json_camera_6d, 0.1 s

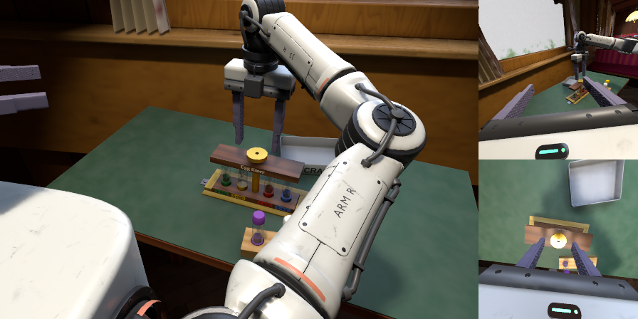R 39 -39 716, 0 80 60, 93 22 -29, 70. L -354 -129 582, 86 -20 47, 50 51 -70, 128. Base. Camera 563, 0 -80 -60
{"right": {"position": [0.039, -0.039, 0.716], "rotation": [0.364, -0.559, 0.746, 0.932, 0.222, -0.288], "gripper": 0.070}, "left": {"position": [-0.354, -0.129, 0.582], "rotation": [0.102, -0.838, -0.535, 0.505, 0.507, -0.699], "gripper": 0.128}, "base": [0.000, 0.000, 0.000]}

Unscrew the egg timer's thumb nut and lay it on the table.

{"right": {"position": [0.039, -0.040, 0.716], "rotation": [0.362, -0.563, 0.743, 0.932, 0.223, -0.285], "gripper": 0.070}, "left": {"position": [-0.354, -0.129, 0.581], "rotation": [0.102, -0.838, -0.536, 0.504, 0.508, -0.698], "gripper": 0.128}, "base": [0.000, 0.000, 0.000]}
